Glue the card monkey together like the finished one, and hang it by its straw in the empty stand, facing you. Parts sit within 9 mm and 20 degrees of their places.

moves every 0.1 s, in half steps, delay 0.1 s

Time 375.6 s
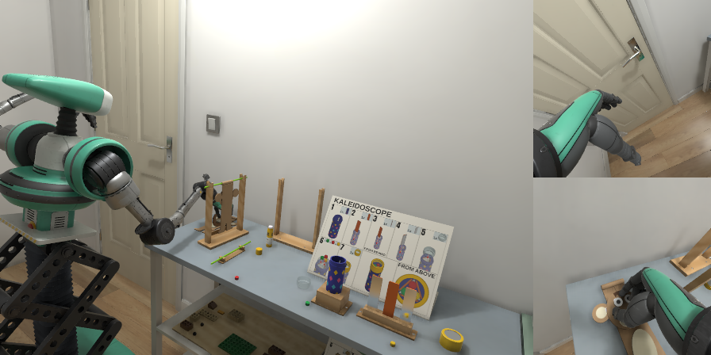C516 R461663643492591540598500518012t515528625i515566625m507543574r490540566l479539560e413638539 L285574677500600499443499418096t515512623i521394624m504394625r487393622l472396602e221564601

R496504499
R496502499t500499500
R494502499
Rt500498500
R496502499t500497500
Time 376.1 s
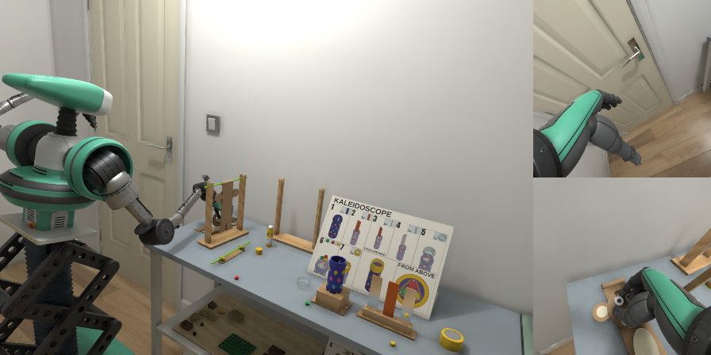C516 R460663642493591540598500518011t515529624i515567625m507543574r490540566l479539560e413639539 L285574677500600499443499418096t515512623i521394624m504394625r487393622l472396602e221564601

hold
hold
R504496501t499497501
R508492500
R508484500
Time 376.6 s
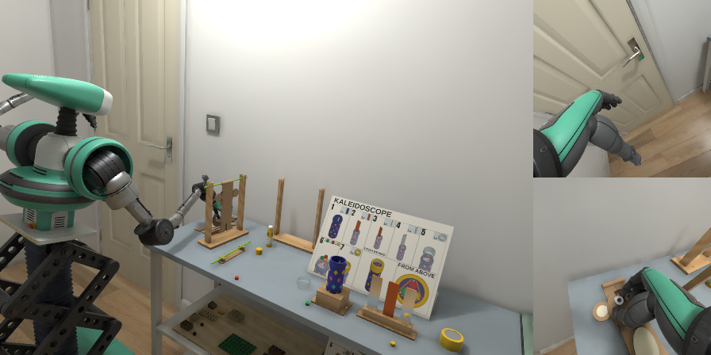C516 R460663642492591540598500518013t515527624i515567625m507543574r490540566l479539560e413639539 L285574677500600499443499418096t515512623i521394624m504394625r487393622l472396602e221564601

R504478501t500501500
R500482500
R498490500
R500496500
hold
